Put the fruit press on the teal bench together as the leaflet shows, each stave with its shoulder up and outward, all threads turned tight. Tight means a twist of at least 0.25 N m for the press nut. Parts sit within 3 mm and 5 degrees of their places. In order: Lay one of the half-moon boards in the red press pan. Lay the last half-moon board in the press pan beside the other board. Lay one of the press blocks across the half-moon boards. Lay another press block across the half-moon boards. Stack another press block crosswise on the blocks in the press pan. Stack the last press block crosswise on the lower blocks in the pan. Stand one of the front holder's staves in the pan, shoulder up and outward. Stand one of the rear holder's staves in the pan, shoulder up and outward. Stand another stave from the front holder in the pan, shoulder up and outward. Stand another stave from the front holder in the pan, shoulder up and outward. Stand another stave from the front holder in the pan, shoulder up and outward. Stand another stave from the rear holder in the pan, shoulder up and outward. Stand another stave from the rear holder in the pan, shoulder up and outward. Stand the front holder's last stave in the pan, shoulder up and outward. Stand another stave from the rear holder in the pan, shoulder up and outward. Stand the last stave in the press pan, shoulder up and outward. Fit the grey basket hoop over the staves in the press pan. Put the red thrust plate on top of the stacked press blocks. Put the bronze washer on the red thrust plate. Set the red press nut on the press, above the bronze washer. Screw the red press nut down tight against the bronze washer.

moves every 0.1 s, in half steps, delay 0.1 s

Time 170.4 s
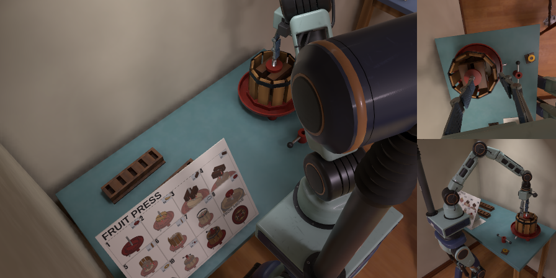C555 R552724485500600501576501435069e538611412

R580550422498496499500
R572564428498496499500
R566574434498496499500
R562582437
R562582439498498499500
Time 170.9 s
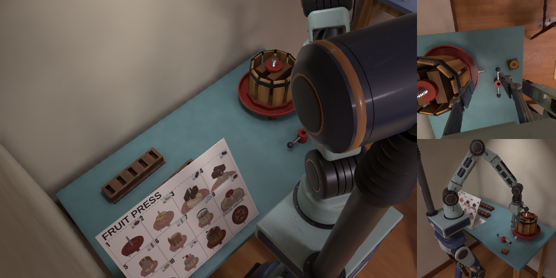C555 R571741466500600500578500438069e547607409

R562586437500496500500
R562584439500496500500
R559582440
R553578445501498498500
R541558457501498498500
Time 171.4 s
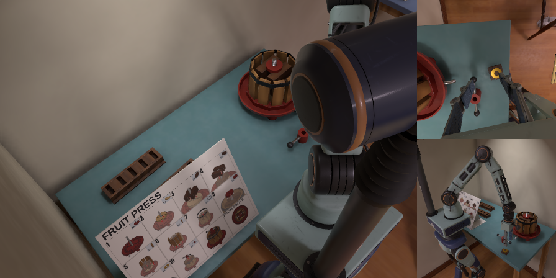C555 R587763450499600500580500440069e562614418

R528538469500498500500
R513518488
hold
hold
hold
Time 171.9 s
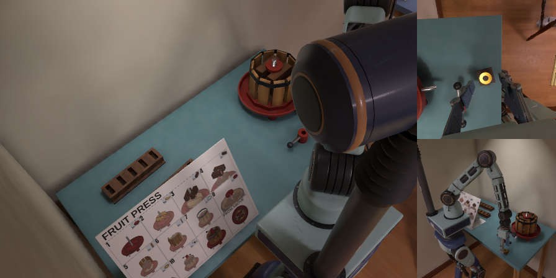C555 R592771445500600500581500441069e572619421

R501510503500500500484
R501520503
R499524504500498500500
R499520504
hold
